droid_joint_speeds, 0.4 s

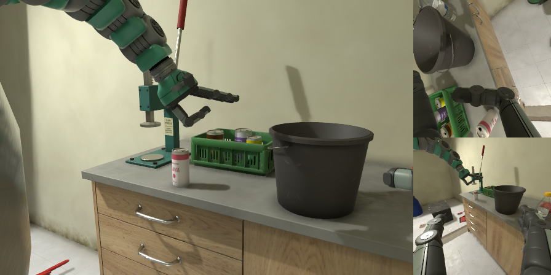R joints 44 5 21 28 38 28 -32, 492 -323 260, 52 85 -13, 85 -52 2, 126, tips 0 -75 146, 12 74 147, -12 74 147. L joints 31 4 -18 19 68 25 -49, 686 143 219, 40 -40 -83, -81 26 -52, 58, tips 0 -28 105, 12 -103 129, -12 -103 129. Camera 134 -317 348, 75 62 -20, 64 -77 -1

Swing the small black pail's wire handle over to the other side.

[0.00, 0.00, 0.00, 0.00, 0.00, 0.00, 0.00, 0.00, 0.000, 0.000, 0.000, 0.000, 0.000, 0.000, 0.000, 0.000, 0.000, 0.10, 0.04, -0.17, -0.15, -0.20, 0.01, 0.13, 0.54, 0.000, 0.000, 0.000, 0.000, 0.000, 0.000, 0.000, 0.000, 0.000]
